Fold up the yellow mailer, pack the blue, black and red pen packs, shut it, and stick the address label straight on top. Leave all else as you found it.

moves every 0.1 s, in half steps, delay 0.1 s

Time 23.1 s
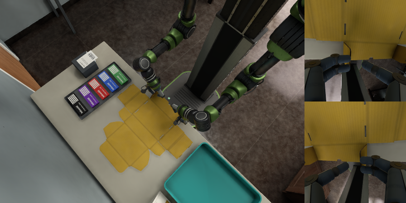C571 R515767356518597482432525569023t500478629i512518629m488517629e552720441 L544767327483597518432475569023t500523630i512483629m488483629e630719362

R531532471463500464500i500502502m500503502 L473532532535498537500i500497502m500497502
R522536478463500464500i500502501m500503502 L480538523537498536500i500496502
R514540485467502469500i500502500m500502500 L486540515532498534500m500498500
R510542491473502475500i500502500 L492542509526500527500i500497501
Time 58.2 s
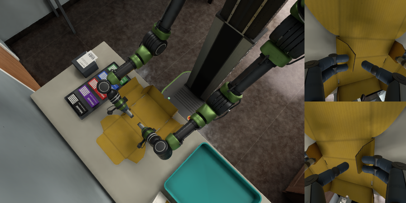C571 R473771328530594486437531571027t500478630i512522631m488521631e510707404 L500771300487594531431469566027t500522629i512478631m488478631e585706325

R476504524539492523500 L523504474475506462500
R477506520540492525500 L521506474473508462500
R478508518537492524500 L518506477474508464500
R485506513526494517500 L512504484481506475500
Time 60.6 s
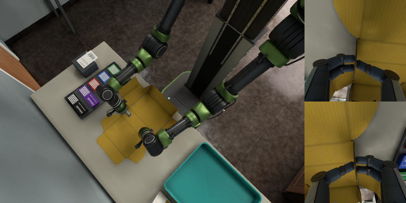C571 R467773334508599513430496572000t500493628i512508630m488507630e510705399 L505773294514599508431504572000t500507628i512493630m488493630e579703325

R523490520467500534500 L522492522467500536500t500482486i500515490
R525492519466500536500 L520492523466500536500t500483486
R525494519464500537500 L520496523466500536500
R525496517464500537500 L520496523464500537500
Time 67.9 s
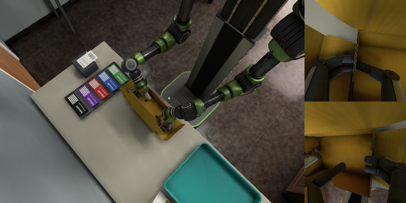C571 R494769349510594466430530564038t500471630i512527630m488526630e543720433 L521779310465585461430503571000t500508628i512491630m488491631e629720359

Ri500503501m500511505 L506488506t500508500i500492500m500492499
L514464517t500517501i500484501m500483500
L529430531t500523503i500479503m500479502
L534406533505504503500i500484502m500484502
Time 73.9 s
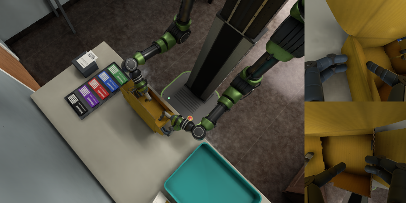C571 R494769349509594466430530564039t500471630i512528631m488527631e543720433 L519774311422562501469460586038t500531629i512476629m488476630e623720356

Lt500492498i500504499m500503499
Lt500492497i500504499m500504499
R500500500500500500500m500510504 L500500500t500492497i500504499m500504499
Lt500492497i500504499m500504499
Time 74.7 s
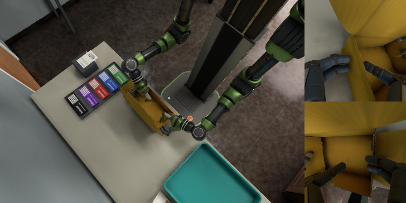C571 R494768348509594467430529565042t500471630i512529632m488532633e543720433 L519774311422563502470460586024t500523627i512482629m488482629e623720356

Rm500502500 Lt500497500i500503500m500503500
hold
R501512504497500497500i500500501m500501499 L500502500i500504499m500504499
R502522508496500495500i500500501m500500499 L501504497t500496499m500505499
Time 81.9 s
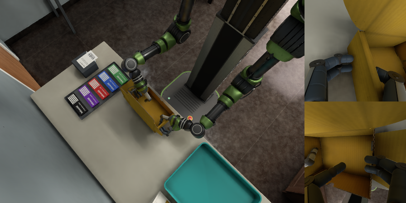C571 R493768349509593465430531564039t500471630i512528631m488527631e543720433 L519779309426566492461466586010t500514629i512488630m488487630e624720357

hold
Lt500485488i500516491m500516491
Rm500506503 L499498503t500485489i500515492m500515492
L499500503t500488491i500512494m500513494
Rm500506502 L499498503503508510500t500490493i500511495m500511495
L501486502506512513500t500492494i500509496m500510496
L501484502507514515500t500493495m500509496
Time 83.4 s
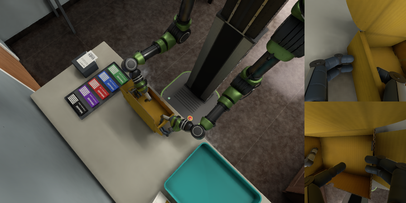C571 R493768349509593465429531564040t500471630i512528631m488528630e543720432 L519779309424565494463465586011t500517629i512489630m488489630e623720356

L497538505492494496500
hold
hold
Ri500510504
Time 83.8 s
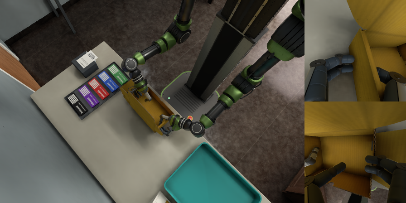C571 R494768349509593465429531564040t500471630i512529631m488527630e543720432 L520780309428568489458469585010t500516628i512490629m488489629e624720357

Ri500509504
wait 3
Ri500508504
hold
hold
Ri500508504m500506503
hold
Ri500507504
R495504497500500500500
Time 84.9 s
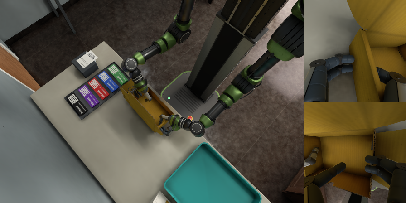C571 R494768349509593465429531564040t500471630i512529631m488528631e543720432 L520781309428569489457469585010t500516628i512490629m488489629e624720357

hold
Ri500507503
Ri500506502m500503501
Ri500505501
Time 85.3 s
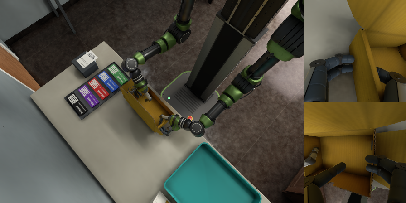C571 R494768349508594466429530564042t500471630i512530633m488531633e543720432 L519781309428569488457469585010t500516628i512490629m488489629e625720357

R497502499500500500500m500501500
Ri500504500m500500499
Ri500503500m500499499
Rm500498499
Rt500494501i500507500m500502500 L497530505t500495498i500503500m500504499
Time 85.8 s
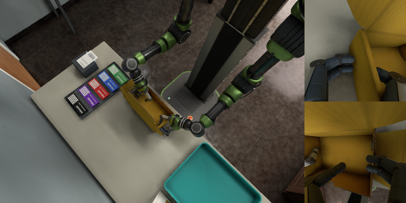C571 R494768349508594466429529564043t500471630i512531632m488531632e543720433 L519781309428569489457469585010t500516628i512490629m488489629e625720357

L495516504498506507500t500498499i500501500m500501500
Ri500507501 L495502504501510508500t500501500i500499500m500499500
L494494502t500502500i500498500m500498500
L494488502499506509500t500503500i500497500m500497500
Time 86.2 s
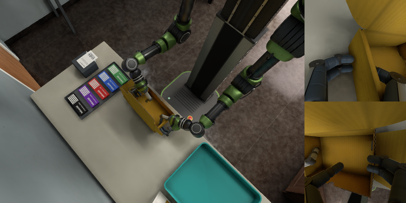C571 R494768349508594466429529564050t500466631i512534632m488532632e543720433 L519780309428568491459468586012t500517629i512488629m488488629e624720357

R497504499 L496484501t500504500i500497500m500496500
L498484501t500506500i500492500m500492500
L501482502496498499500t500504501i500493501m500493501
L501476502492494496500t500501501
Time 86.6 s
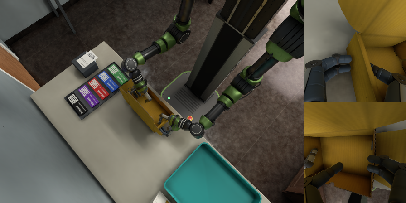C571 R493768348508594466429529564051t500466631i512534632m488533632e543720433 L518778309425566492462468587023t500523629i512483629m488482630e624720357

Ri500503501 L510464511491486484500
R501504502499500498500i500503502 L522450522489480472500i500499501
R503498503498500492500 L528436529490474463500
R506490504497500490500i500502502 L528428533489472459500
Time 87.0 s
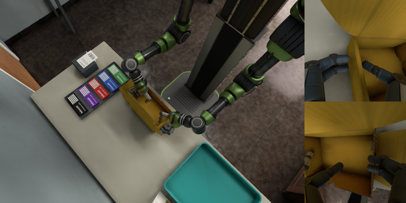C571 R493768348508594466429529564051t500466631i512534632m488533632e543720433 L520773311433573483453476585026t500523630i512479630m488479630e628720360

R504466507 L504432545490474461500
R499440509497500497500 L477444560488476464500
R493430517490502509500i500498499 L450478573491480471500
R486436528484504522500i500497498 L432516577493486477500
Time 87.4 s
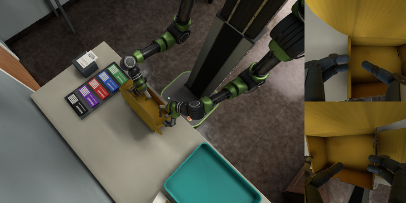C571 R493762349511593464430533564052t500466631i512536634m488533632e543720433 L521763318454584471438493578027t500523630i512479630m488479630e634719362

R485446537478506530500 L437564558497492484500
R478448543476508535500 L448598536501496489500
R464454558476510531500i500499500 L471604516504498494500
R446462572478512524500 L487592504
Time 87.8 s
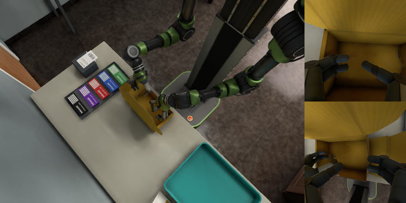C571 R490753355496589454428529563051t500466631i512534632m488533632e550720437 L511773326463587467434501575027t500523630i512479630m488479630e627720357

R426476583484512509500 L498572501
R415490588489512497500 L500556500
R408512585488510483500 L500538500
R406534579487508473500
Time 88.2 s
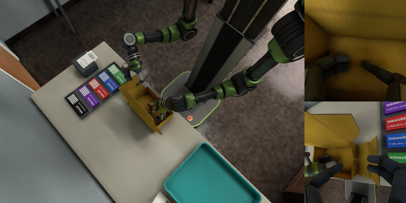C571 R478749367488583446430531564050t500466631i512533632m488533632e554719438 L510783326464587468433500575026t500523630i512479630m488479628e623720356

R408556566483506466500 Lm500499504
R414566553480504464500 L505522503m500499505
R438554537484502471500 Lt500499500i500501500m500498504
Lt500497498i500503499m500499503
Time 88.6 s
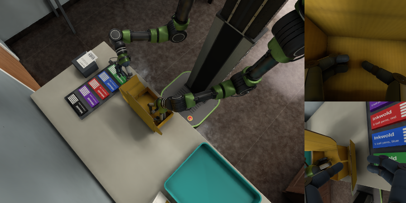C571 R464757377501579438439549562050t500466631i512533632m488533632e540720434 L509783326464587467433500575026t500522629i512479630m488479627e622720356

Lt500494498i500504499m500501503
R498502501 Lt500494498m500502503
Li500503499
Lt500505502i500497501m500501506
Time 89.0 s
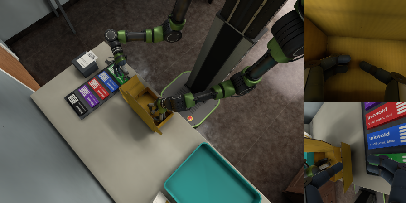C571 R461760379505577436442554561050t500466631i512533632m488533632e534719434 L509784326464587467433501575019t500517627i512482630m488478626e622720356

R494504502 Li500496501m500501507
R480510509503500501500 Lm500500508
R474532511 Lm500500508
R480572504503500501500 Lt500503501m500499508
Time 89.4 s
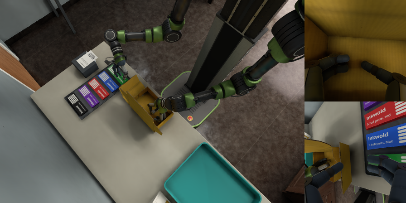C571 R460760379504577437442553561050t500466631i512533632m488533632e533719434 L510783326464587467433501575025t500521629i512479630m488479627e622720356

R504590486505502503500 Lt500502501m500499509
R537576459510504505500 Lt500501501m500498509
R557534437508502504500 Lm500498509
R563492429492494496500 Lm500498509
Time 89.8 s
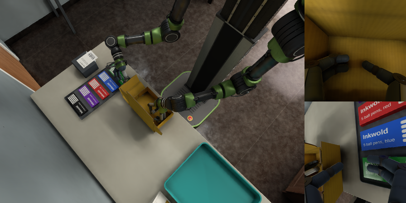C571 R461772377503579439442551563050t500466631i512533632m488533632e531719433 L510783326465588467434501575027t500523630i512479630m488480628e623720356

R559466428477484487500 Lm500497510
R556464427469476481500 Lt500499500
R556472425470470480500t500500501 Lm500495510
R555484423479470486500 Lm500495510
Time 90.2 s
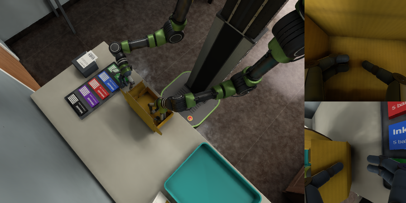C571 R471768365513572432440560553050t500466630i512533632m488533632e535719432 L510783326464588467434501575026t500523630i512479630m488480629e622720356

R554494428487472498500t500500501 Lm500494510
R547504438492478515500
R541514453495486531500 Lm500494510
R541522472497498541500 Lm500493511
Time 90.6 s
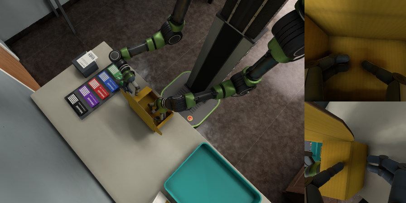C571 R480767354523567429433564539049t500467631i512533632m488533632e532719430 L510783326464588467434501575025t500522630i512479630m488480629e623720356

R536524482496508546500t500499500
R526524483496514546500t500499500 Lm500492511
R511518482496514539500
R502512487496510527500
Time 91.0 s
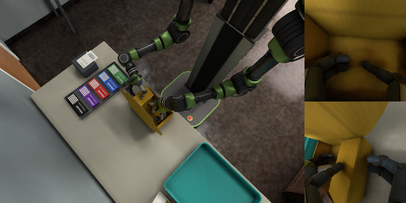C571 R485770351504569427421547540051t500465631i512533632m488533632e542720433 L510783326464588467434501575026t500522630i512479630m488480630e623720356

Lm500491510
hold
hold
Lm500490510
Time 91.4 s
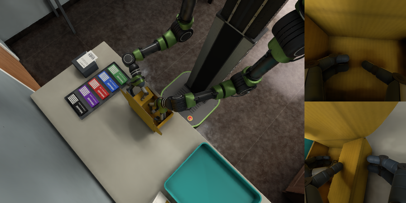C571 R485771350496568426419541542051t500465631i512533632m488533632e547720435 L510783326464588468434501575026t500522630i512479630m488480630e623720356

R497504497i500496499m500497499
R494508496496500506500i500495499m500495499
R490512495491500511500 L503528501m500490510
R489514497490500509500i500495499m500495499
R489514499493498504500i500495500m500494500
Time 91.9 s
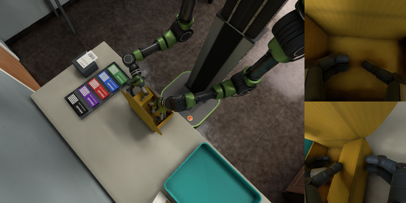C571 R484772349495566425418540541047t500465631i512529631m488529631e547720435 L510783326464588467434501575026t500522630i512479630m488479630e623720356

R489514499i500495500 Lm500489510
R490512501496496499500i500495500m500495500
R490512503497496497500i500495500m500501500
R490512503497496497500t500504499i500499499m500499499
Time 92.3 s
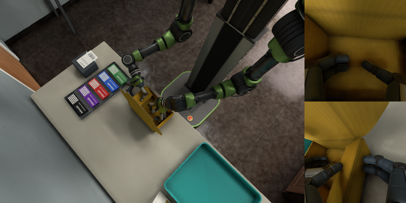C571 R483773350494563423417540539042t500464631i512524631m488524631e545720435 L510783327464588467434501575026t500522630i512479630m488479630e622720356

R490512501t500508498i500498499m500497499 Lm500489510
R492510501t500511497i500496498m500494498
R490510501t500510497i500495498m500494498
R488510502500500500500t500510495i500495498m500495498
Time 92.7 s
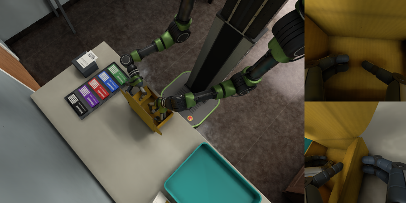C571 R482775350496562422417541536038t500467630i512521630m488521630e543720434 L510783327464588467434501575026t500522630i512479630m488479630e622720356

R486512502t500510495 Lm500488510
R487512504i500497499
R489520504i500499500m500499500 Lm500487510
R489528504
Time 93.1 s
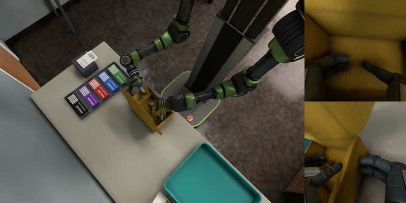C571 R482775350497562421417542536035t500465630i512518628m488517628e542720433 L510783326464587467433500575026t500522630i512479630m488480630e622720356

R490534501503502501500i500499500m500499500
R492530501504504505500t500509498i500497500m500497500 Lm500486510
R494530500506506506500t500509498
R494524502506506504500
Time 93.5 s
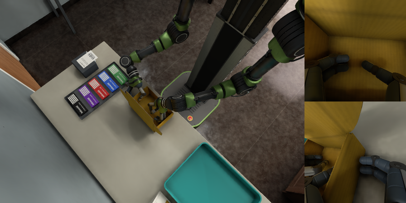C571 R481779350495562422417541537029t500470628i512517628m488516628e541720433 L510783327464587467433500575026t500522630i512479630m488479630e622720356

R497502499499498498500 L497502499500500500500
hold
R497500497494496500500
hold
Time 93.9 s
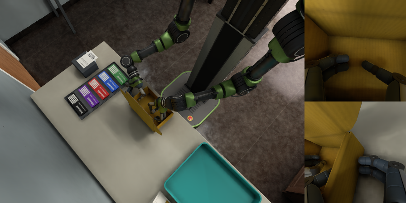C571 R481779350495564423417540539025t500472628i512515628m488514628e542720433 L510782327465588467433501575026t500522630i512479630m488479632e622720356

hold
hold
Lm500489505
Lm500489504
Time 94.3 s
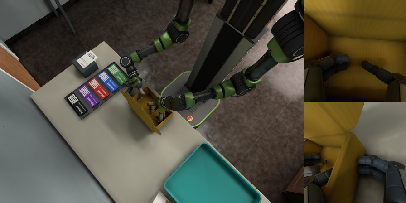C571 R481779350495563423417540538024t500474628i512515628m488514628e542720433 L509782327464587467433501575027t500522630i512479630m488477634e622720356

Lm500490503
R496506501 L504514499
R496510501499502504500 L510528499504500499500m500491503
R494516502500504506500 L513538500m500491503
R496524501503508510500 L515538499m500491504
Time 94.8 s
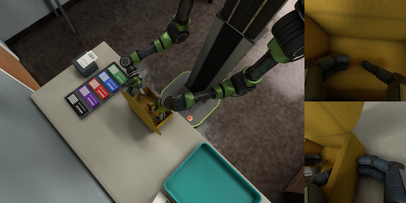C571 R481779350495563423417540538024t500474628i512515628m488514628e542720433 L509782326464587467433501575027t500522630i512479630m488477632e622720356

R496530499506510511500 Lm500491505
R497536499508512512500
R497540499508512512500
Rt500502500i500502501m500502501 Lm500491507
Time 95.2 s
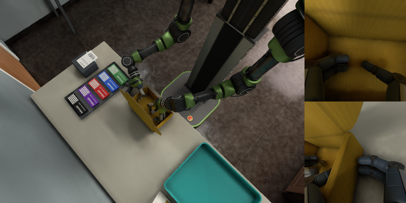C571 R480780351489566425417536544023t500474627i512515628m488514628e544720434 L509783326464587467433501574026t500522630i512479630m488478629e621720355

Rt500499501i500504501m500504501 Lm500491508
Ri500503501
R500532494496502508500t500500501
Rm500502501 Lm500490509
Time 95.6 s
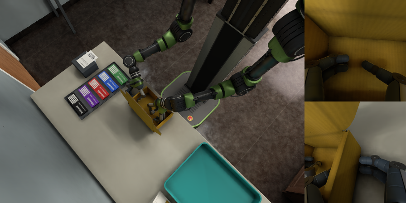C571 R480781351485569429419533548028t500472627i512517629m488516629e546720435 L509783326465587467433501574026t500522630i512479630m488479629e621720355

hold
R501530496494500508500
Lm500489509
hold
Lm500489510
hold
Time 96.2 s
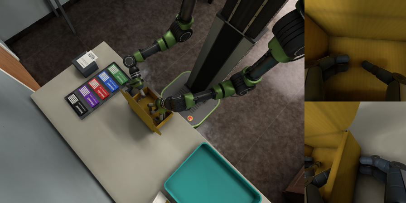C571 R480781351485569429419532549029t500471628i512518629m488516629e546720435 L509783326465588467433501574026t500522630i512479630m488479629e621720355

R502528493 Lm500488510
R504510492497502509500
R505494490500508513500
R505492490509516520500 Lm500487510
R503494489514524525500
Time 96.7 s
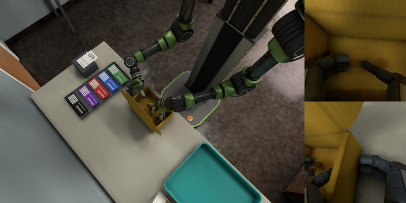C571 R480780351482570431419530551028t500472628i512518629m488517630e547720435 L509783326465588467433501574026t500522630i512479630m488479629e622720355

R502500493520530529500t500503500i500499500m500499500
R498504494524532528500i500498500m500498500
R497506497526534527500t500504500 Lm500486510
R497506497525532526500i500498500m500497500
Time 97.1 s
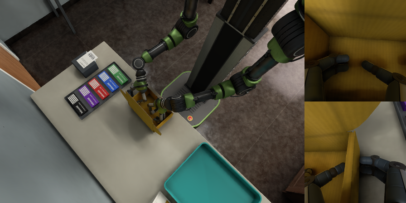C571 R480781350462573444425511565025t500474628i512517629m488516630e554719440 L509783326465588467433501574026t500522630i512479630m488479629e622720355

R497504497517524520500t500503500i500498500
Rt500503499i500498500m500497500
R502506493t500503499i500497500
Rt500503499m500498500
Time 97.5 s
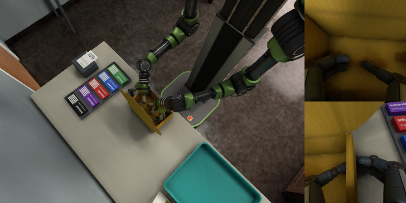C571 R478780350450574455432499573020t500477628i512514629m488514630e556719444 L509783326465588467433501575027t500522630i512479630m488478630e622720355

Ri500498500m500498500 Lm500488510
Rt500502500i500498500
Rt500502500i500498500m500498500 Lm500488510
Rt500502500
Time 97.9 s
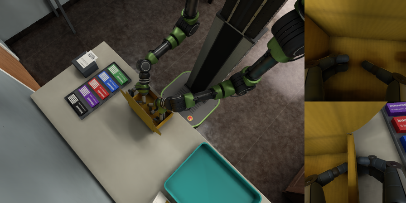C571 R478780350450574455432499574016t500479628i512512629m488512629e556719444 L509783326465588467433501575026t500522630i512479630m488478630e622720355

Rt500502500i500498500m500498500
Rt500503500
Rt500507497i500495498m500495498
Rt500510494i500493496m500493496
R503506497497498499500t500511494i500492496m500492496
R504504499489488493500i500492496m500492496
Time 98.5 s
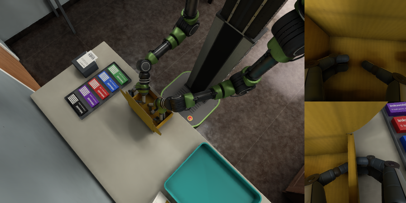C571 R478780350450574455432499574010t500482627i512509629m488509629e556719444 L509783326465588467433501574026t500522630i512479630m488479630e622720355

R504502501481480485500t500509496i500491496m500491496
R504498501475472481500t500507497i500490495m500490495
R505496503472468478500m500489495
R503494503471466476500t500509495i500489494m500489494
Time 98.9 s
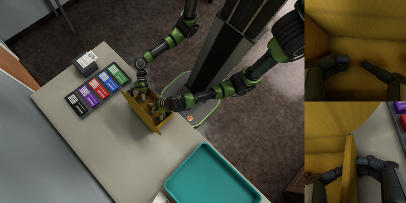C571 R479780350461573444425511566006t500486627i512509629m488508629e555719442 L509783326465588467433501574026t500522630i512479630m488479629e622720355

R503494503470466474500t500510494m500488494
R503492503471466476500t500512492m500488493
R505492503474472479500
Rt500514490i500487492m500486492
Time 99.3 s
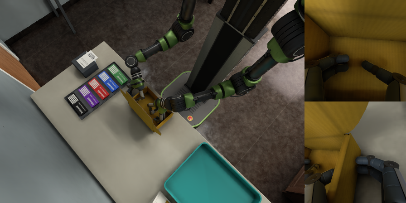C571 R479780350482568429418529550009t500484629i512510630m488510630e549720436 L509783326465588467433501574026t500522630i512479630m488479629e622720355

hold
Ri500484491m500484490
Rt500515489m500483490
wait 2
R504498501t500512492i500487493m500486492
R506498498t500510493i500489494m500488493 Lm500486510
R506490498488488495500t500508495i500490495m500489494
R504482501485486494500t500507496i500491496m500490495
